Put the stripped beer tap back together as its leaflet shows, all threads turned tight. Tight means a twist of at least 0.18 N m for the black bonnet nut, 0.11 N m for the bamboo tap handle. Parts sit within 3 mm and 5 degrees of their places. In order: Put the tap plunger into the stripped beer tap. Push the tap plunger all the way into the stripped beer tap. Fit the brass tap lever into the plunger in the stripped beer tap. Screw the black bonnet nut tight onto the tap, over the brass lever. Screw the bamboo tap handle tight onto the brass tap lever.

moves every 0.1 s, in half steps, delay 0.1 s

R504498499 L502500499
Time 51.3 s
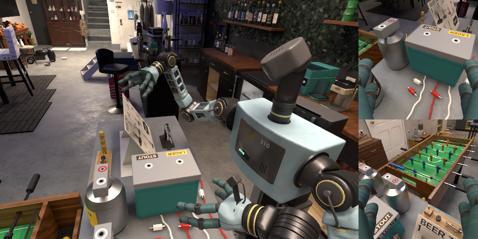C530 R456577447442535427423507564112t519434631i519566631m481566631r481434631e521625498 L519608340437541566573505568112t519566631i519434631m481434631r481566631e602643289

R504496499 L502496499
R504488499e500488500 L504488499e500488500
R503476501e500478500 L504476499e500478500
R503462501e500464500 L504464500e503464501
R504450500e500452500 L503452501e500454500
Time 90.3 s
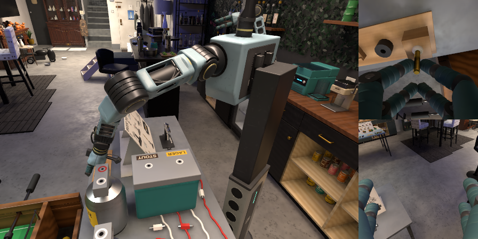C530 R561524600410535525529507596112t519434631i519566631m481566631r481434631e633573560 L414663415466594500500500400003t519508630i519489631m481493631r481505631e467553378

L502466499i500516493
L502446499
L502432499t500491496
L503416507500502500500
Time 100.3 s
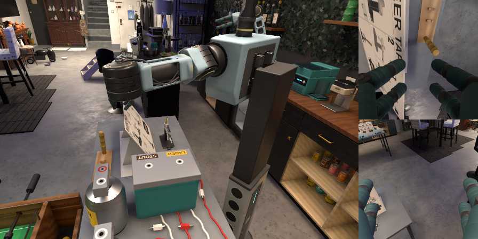C530 R561524601410535525529507596112t519434631i519566631m481566631r481434631e633573560 L431604460471595514409477465033t519525631i519476631m481476631r481525631e466544379

L405588423490498508500
L426616429490504508500t500502500i500498500m500498500r500502500
L448632436489510506500i500498500m500498500
L467642442489514500500
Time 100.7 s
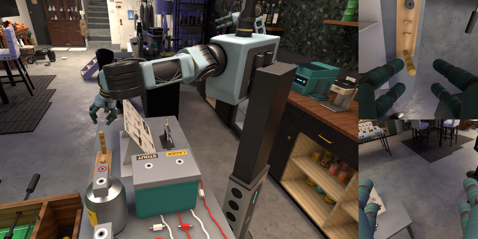C530 R561524600410535525529507596112t519434631i519566631m481566631r481434631e633573560 L416621448468594509410472468037t519527631i519474631m481474631r481526631e467545378

L482648447487514488500r500501500
L490652450488514473500
L495654453488510456500
L500642460491506452500e478586566
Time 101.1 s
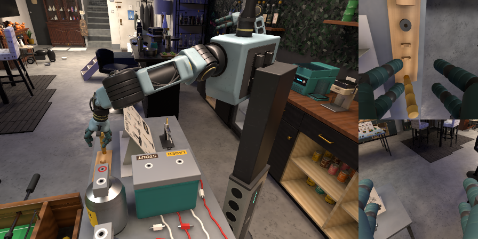C530 R561524600410535525529507596112t519434631i519566631m481566631r481434631e633573560 L412647439482598504404483476038t519527631i519473631m481473631r481527631e464556384

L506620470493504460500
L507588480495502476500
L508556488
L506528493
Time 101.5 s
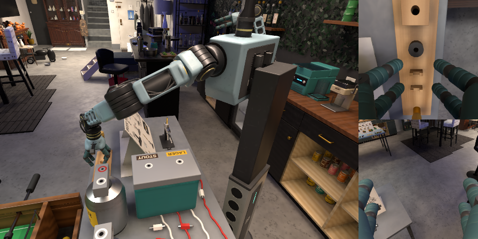C530 R561525601410535525529507596112t519434631i519566631m481566631r481434631e633573560 L413664434500600501402501478038t519527631i519473631m481473631r481527631e462567393

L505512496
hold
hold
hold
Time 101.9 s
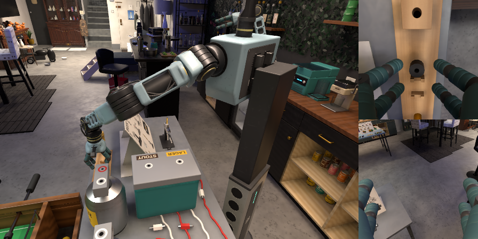C530 R561524600410535525529507596112t519434631i519566631m481566631r481434631e633573560 L413666434500600500402500478038t519527631i519473631m481473631r481527631e462568393

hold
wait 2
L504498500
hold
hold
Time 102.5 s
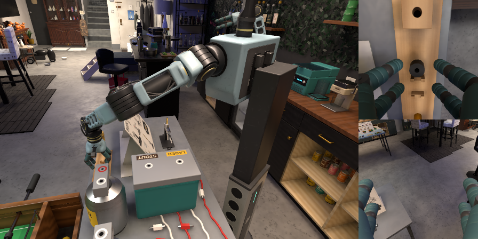C530 R561524600410535525529507596112t519434631i519566631m481566631r481434631e633573560 L414666434500600500402500478038t519527631i519473631m481473631r481527631e462568393

hold
L498500522
L494504541
L492520548
L493538537500500500500
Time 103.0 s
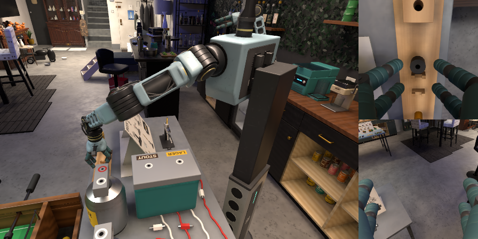C530 R561524600410535525529507596112t519434631i519566631m481566631r481434631e633573560 L413666438500600500402500478038t519527631i519473631m481473631r481527631e461571397

L498550522
L501552508
L503544501
L501532497t500494500i500506500m500506500r500494500
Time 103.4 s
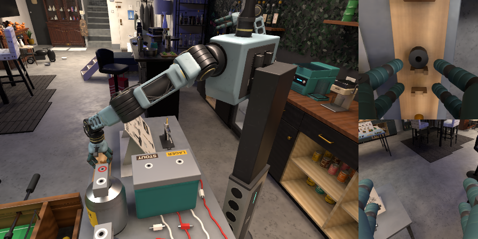C530 R561525601410535525529507596112t519434631i519566631m481566631r481434631e633573560 L412675443501600500402501478038t519527631i519473631m481473631r481527631e462577404

L502518499t500497500i500502500m500502500r500498500
L502508499t500495498i500508498m500508498r500492498
L502504499t500494500i500505500m500505500r500495500
Lt500496500
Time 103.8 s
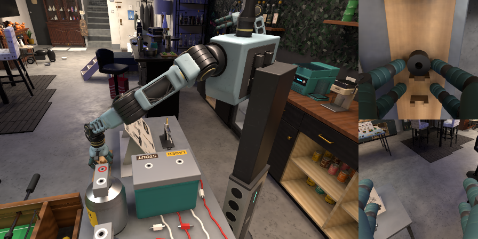C530 R561524600410535525529507596112t519434631i519566631m481566631r481434631e633573560 L412678443501600500402501478028t519522630i519478630m481478630r481522630e462578406

Lt500502501i500498501m500503501r500497501
Lm500504500r500496500
Lt500497499i500504499m500503499r500497499
Lt500492498i500510497m500507497r500493497
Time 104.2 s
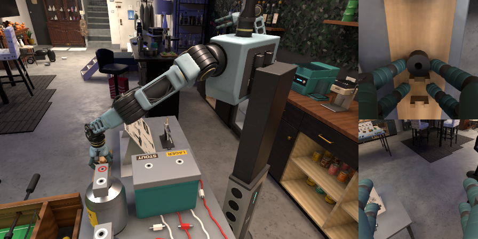C530 R561525601410535525529507596112t519434631i519566631m481566631r481434631e633573560 L412678443500600500402500478029t519522631i519478631m481482631r481518631e462578406

Lt500489497i500516495m500512495r500488495
Lt500489496i500517494m500512495r500488495
L500484500t500489496i500517494m500509496r500490496
L494460502501500502500i500518494m500505498r500495498
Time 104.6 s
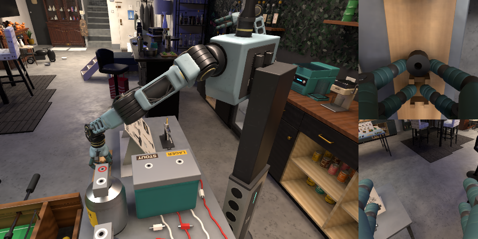C530 R561524601410535525529507596112t519434631i519566631m481566631r481434631e633573560 L412678443500600500402501478023t519519630i519480631m481493627r481507627e462578406

L486426509502492512500m500504499
L478394521506478528500
L475372531516456541500
L477360541527430550500
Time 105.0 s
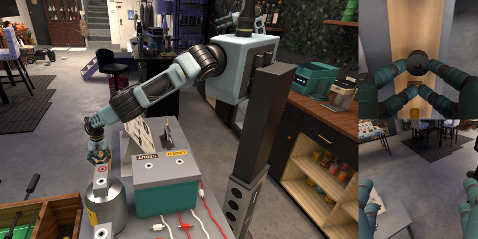C530 R561525601410535525529507596112t519434631i519566631m481566631r481434631e633573560 L409665445491600502405491471022t519519630i519480631m481494627r481507627e461569396

L482356548537408542500
L487360552543392524500
L493364556549384505500
L501368559550380492500
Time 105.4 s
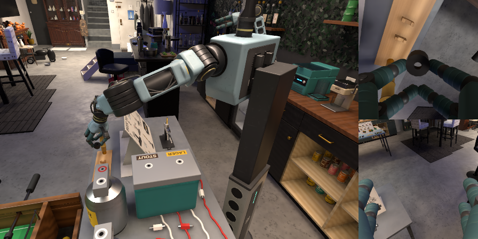C530 R562524600410535525529507596112t519434631i519566631m481566631r481434631e633573560 L406641453466594509437484424022t519519630i519480631m481494627r481507627e462560388

L515372567552380485500e489482511
L530376574551380483500
L547382580552380480500
L567392586551380477500
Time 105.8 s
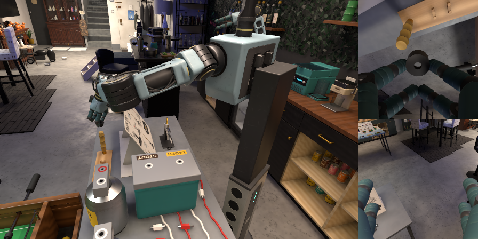C530 R561524601410535525529507596112t519434631i519566631m481566631r481434631e633573560 L408619465466593513503515401022t519519630i519480631m481494627r481507627e460558390

L586406592552382474500
L602422594551382470500
L614442594548384469500
L627464589547386465500e489544566
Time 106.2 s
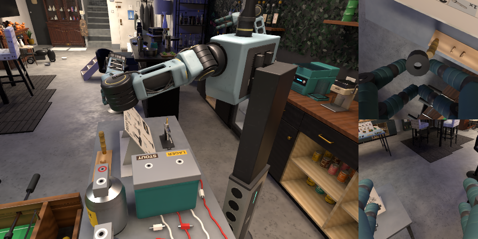C530 R561525601410535525529507596112t519434631i519566631m481566631r481434631e633573560 L423604481469593518568535435022t519519630i519480631m481494627r481507627e458562398

L635488582543388462500e495550566
L641510573541388461500e503558565
L643534562538386458500
L642554549535386457500
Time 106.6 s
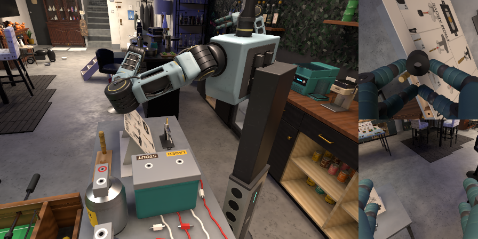C530 R561525601410535525529507596112t519434631i519566631m481566631r481434631e633573560 L446602495476594523597525501022t519519630i519480631m481494627r481507627e458572409

L638570538526386456500
L633584529515388454500
L628592522496400456500
L623600520476420460500
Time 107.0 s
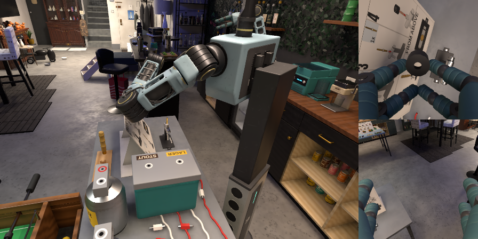C530 R562525601410535525529507596112t519434631i519566631m481566631r481434631e633573560 L470615502485596523577497563022t519519630i519480631m481494627r481507627e466587419

L610596514466446468500
L591586509468474478500e545538562
L565564503479492489500
L540542498
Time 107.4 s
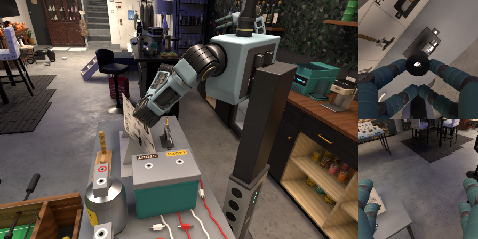C530 R562525601410535525529507596112t519434631i519566631m481566631r481434631e633573560 L489631504498600502554499584022t519519630i519480631m481494627r481507627e475595430

L519522495497502497500
hold
hold
hold
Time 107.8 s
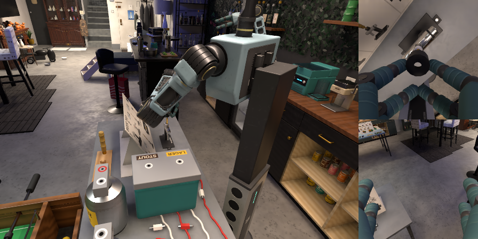C530 R562524600410535525529507596112t519434631i519566631m481566631r481434631e633573560 L492635504500600499555501584022t519519630i519480631m481494627r481507627e476596431

hold
hold
hold
L498500494
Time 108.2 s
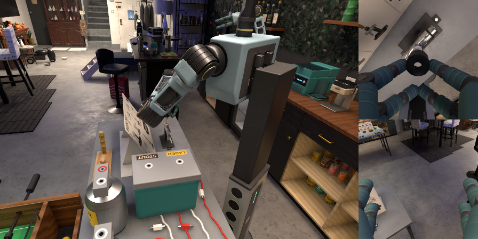C530 R562525601410535525529507596112t519434631i519566631m481566631r481434631e633573560 L492635504500600499555501584022t519519630i519480631m481494627r481507627e476596431

hold
hold
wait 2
L501500497
L503502497
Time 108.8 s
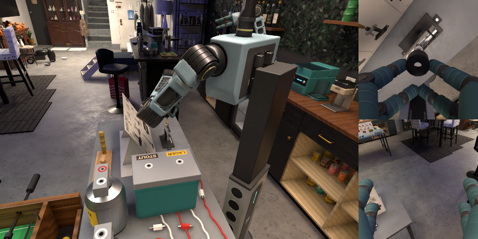C530 R562525601410535525529507596112t519434631i519566631m481566631r481434631e633573560 L492635504500600499555501584022t519519630i519480631m481494627r481507627e476596431

hold
L502504495
L500506496
L500508496
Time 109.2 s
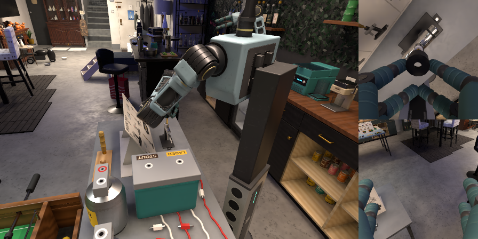C530 R562525601410535525529507596112t519434631i519566631m481566631r481434631e633573560 L492636503500600499555501584022t519519630i519480631m481494627r481507627e476596430

L499510498
L499512498
L501512497
L500512496
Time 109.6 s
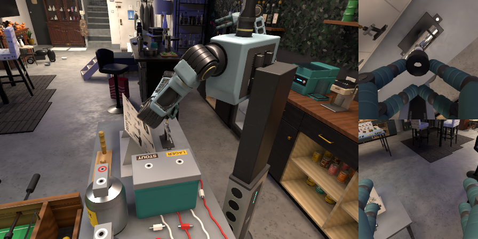C530 R562525601410535525529507596112t519434631i519566631m481566631r481434631e633573560 L492638504500600499555501584022t519519630i519480631m481494627r481507627e477597430

L500512496
L499512498
L501512497
L501512497
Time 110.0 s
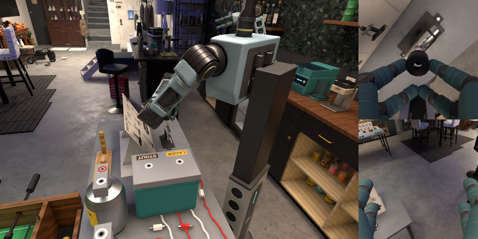C530 R562525601410535525529507596112t519434631i519566631m481566631r481434631e633573560 L492640504500600499555501584022t519519630i519480631m481494627r481507627e477597430

L500512496
L499512496
L499512498t500490498i500519493
L501512497
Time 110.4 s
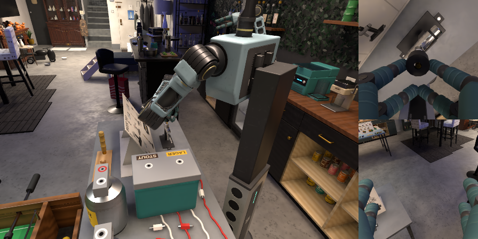C530 R562525601410535525529507596112t519434631i519566631m481566631r481434631e633573560 L492643503500600499555501584022t519519631i519480631m481494627r481507627e478597429

L501512497
L501512497
L501514497
L501514497
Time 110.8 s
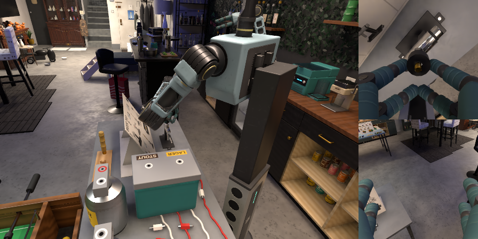C530 R562525601410535525529507596112t519434631i519566631m481566631r481434631e633573560 L492645504500600499555501584022t519519631i519481631m481494627r481507627e478598429

L501512497
L500512496
L500512496
L499512496
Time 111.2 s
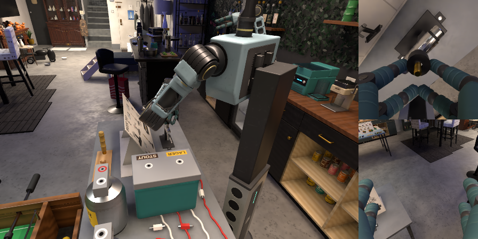C530 R562525601410535525529507596112t519434631i519566631m481566631r481434631e633573560 L493647503500600499555501584022t519519631i519481631m481494627r481507627e479598429

L499512498
L499512498
L501512497
L501512497
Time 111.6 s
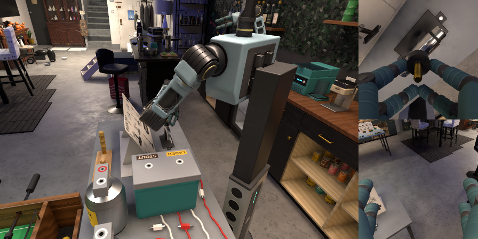C530 R562525601410535525529507596112t519434631i519566631m481566631r481434631e633573560 L493649503500600499555501584022t519519631i519481631m481494627r481507627e479599428

hold
L499498498
hold
hold
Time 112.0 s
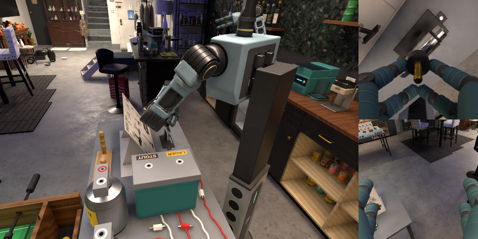C530 R562525601410535525529507596112t519434631i519566631m481566631r481434631e633573560 L493650503500600499555501584022t519519631i519481631m481494627r481507627e479599428

hold
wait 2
L495500491500548500500i500516494m500502499r500497499
L488500485500596500500t500491497i500514495m500501500r500499500
L481502484500630500500t500492497i500513495m500499500r500500501
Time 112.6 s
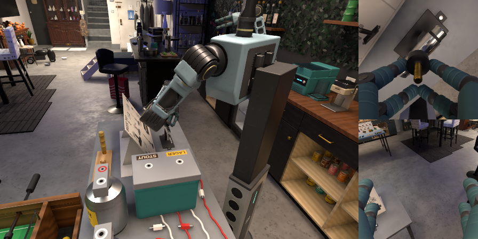C530 R562525601410535525529507596112t519434631i519566631m481566631r481434631e633573560 L492650503500600499566501576023t519519631i519480631m481494627r481507627e477597428

L476500488500642500500t500493498i500512496m500499501r500501501e451458495
L475500490500644500500t500494498m500498501e451456501
L473500497500646500500m500499500e457456505
L475500503500646500500t500493498e463460510
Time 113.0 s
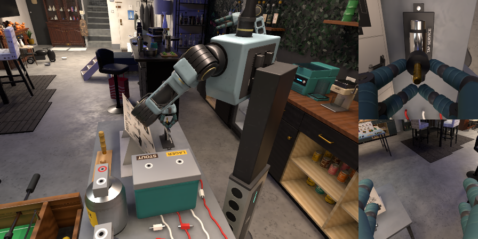C530 R562525601410535525529507596112t519434631i519566631m481566631r481434631e633573560 L488650501499600500600501503023t519519631i519480631m481492628r481508628e469590427

L477500507500646500500e469462514
L479500512500644500500t500492498i500514496m500501500r500499500e473464519
L483500517500644500500i500514495m500502499r500499499e477466524
L488500519500644500500
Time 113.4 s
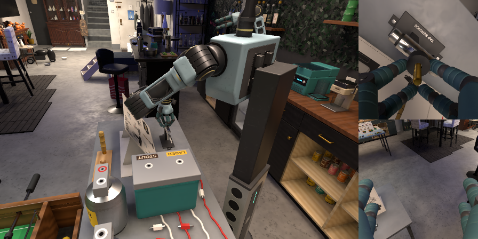C530 R561525601410535525529507596112t519434631i519566631m481566631r481434631e633573560 L484650503499600500567501426023t519519631i519480631m481492628r481508628e464584430

L493500522500646500500
L498500522500646500500
L504500522500646500500
L510500522500644500500
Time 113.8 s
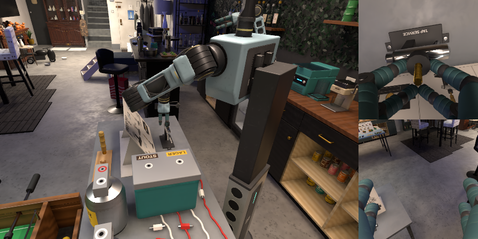C530 R561525601410535525529507596112t519434631i519566631m481566631r481434631e633573560 L483650507500600501487501401023t519520631i519480631m481493627r481507627e462579435

L513500518500644500500e492474535
L518500514500644500500e494474534
L521500511500646500500e495476532
L524500506500646500500e495478527
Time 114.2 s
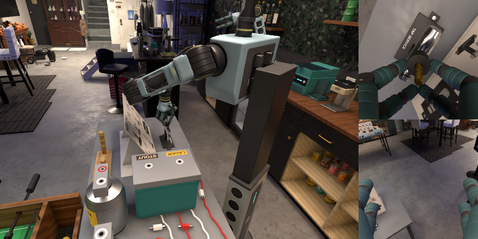C530 R562525601410535525529507596112t519434631i519566631m481566631r481434631e633573560 L485650511500600501417501445023t519520631i519480631m481493627r481507627e461575441

L526500501502644499500e496480523
L526500495502644499500e496480518
L524500491500644500500e496480517
L522500485500644500500e495478515
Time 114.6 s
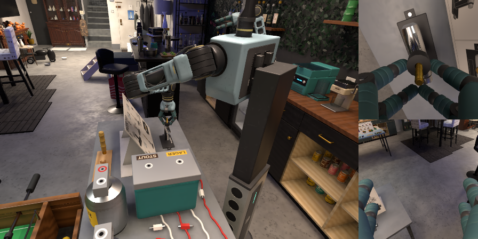C530 R562525601410535525529507596112t519434631i519566631m481566631r481434631e633573560 L490650511501600500404501527023t519520631i519480631m481493627r481507627e460571444

L521500481500644500500
L515500477500644500500
L511500472500646500500t500491497m500501500r500499500
L505500473499646498500
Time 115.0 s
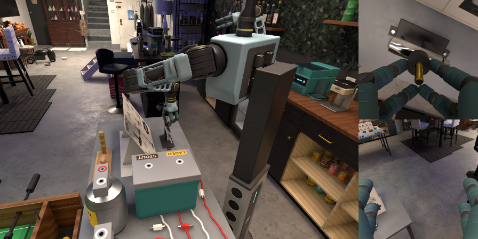C530 R562525601410535525529507596112t519434631i519566631m481566631r481434631e633573560 L493650509500600500458500591023t519520631i519481631m481493627r481507627e459567445

L500500472499638498500
L497500482500596500500
L498500488500550500500t500493498i500510497
Lt500498499i500504499
